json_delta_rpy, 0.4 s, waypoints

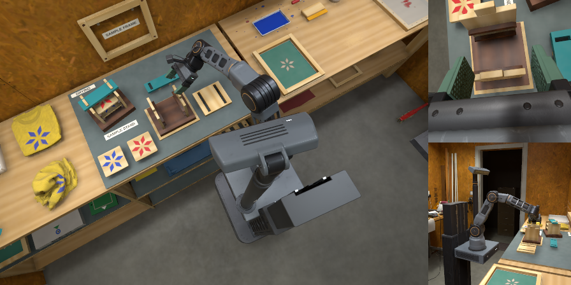R 495 258 218, -7 80 -60, 99 10 1, 78. Base. Camera -147 311 1168, 33 -10 -94, -39 -92 -3

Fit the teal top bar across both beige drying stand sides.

{"arm": {"position": {"x": 92.8, "y": -0.2, "z": -11.3}, "rotation": {"roll": 0.0, "pitch": 0.5, "yaw": 0.2}}}
